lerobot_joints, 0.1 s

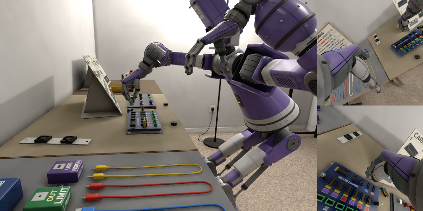R joints 130 9 -87 90 -122 89 -99, 577 80 103, 0 0 -100, 100 0 0, 0, tips 15 42 124, 24 50 125, 6 51 125, -10 40 65. L joints 147 97 -61 127 100 -100 31, 348 367 259, 0 0 -100, -100 0 0, 96, tips 15 12 123, 21 -106 124, 4 -106 125, -13 -107 122. Torso joints 280. Base. Camera 565 965 317, -11 -96 -26, -99 12 1
{"right_j1.pos": 130.2, "right_j2.pos": 9.2, "right_j3.pos": -86.5, "right_j4.pos": 90.5, "right_j5.pos": -121.7, "right_j6.pos": 88.5, "right_j7.pos": -99.1, "right_grip.pos": 0, "right_thumb_x.pos": 15.0, "right_thumb_y.pos": 41.9, "right_thumb_z.pos": 123.9, "right_index_x.pos": 23.6, "right_index_y.pos": 50.2, "right_index_z.pos": 125.2, "right_middle_x.pos": 6.4, "right_middle_y.pos": 50.8, "right_middle_z.pos": 124.8, "right_ring_x.pos": -10.0, "right_ring_y.pos": 40.4, "right_ring_z.pos": 65.2, "left_j1.pos": 147.5, "left_j2.pos": 97.1, "left_j3.pos": -60.7, "left_j4.pos": 127.2, "left_j5.pos": 100.3, "left_j6.pos": -100.2, "left_j7.pos": 31.5, "left_grip.pos": 100, "left_thumb_x.pos": 15.1, "left_thumb_y.pos": 12.0, "left_thumb_z.pos": 123.1, "left_index_x.pos": 21.1, "left_index_y.pos": -105.7, "left_index_z.pos": 124.2, "left_middle_x.pos": 4.0, "left_middle_y.pos": -106.2, "left_middle_z.pos": 125.3, "left_ring_x.pos": -12.5, "left_ring_y.pos": -106.9, "left_ring_z.pos": 121.5, "t1.pos": 280.0, "forward.pos": 0.0, "left.pos": 0.0, "turn_left.pos": 0.0}

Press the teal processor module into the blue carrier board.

{"right_j1.pos": 130.2, "right_j2.pos": 9.3, "right_j3.pos": -86.5, "right_j4.pos": 90.6, "right_j5.pos": -121.7, "right_j6.pos": 88.5, "right_j7.pos": -99.2, "right_grip.pos": 16, "right_thumb_x.pos": 14.5, "right_thumb_y.pos": 15.7, "right_thumb_z.pos": 127.0, "right_index_x.pos": 23.1, "right_index_y.pos": 81.6, "right_index_z.pos": 128.9, "right_middle_x.pos": 4.3, "right_middle_y.pos": 38.2, "right_middle_z.pos": 100.2, "right_ring_x.pos": -9.9, "right_ring_y.pos": 40.9, "right_ring_z.pos": 64.7, "left_j1.pos": 147.5, "left_j2.pos": 97.1, "left_j3.pos": -60.7, "left_j4.pos": 127.2, "left_j5.pos": 100.3, "left_j6.pos": -100.2, "left_j7.pos": 31.5, "left_grip.pos": 100, "left_thumb_x.pos": 15.1, "left_thumb_y.pos": 12.0, "left_thumb_z.pos": 123.1, "left_index_x.pos": 21.1, "left_index_y.pos": -105.7, "left_index_z.pos": 124.2, "left_middle_x.pos": 4.0, "left_middle_y.pos": -106.2, "left_middle_z.pos": 125.3, "left_ring_x.pos": -12.5, "left_ring_y.pos": -106.9, "left_ring_z.pos": 121.5, "t1.pos": 280.0, "forward.pos": 0.0, "left.pos": 0.1, "turn_left.pos": 0.0}
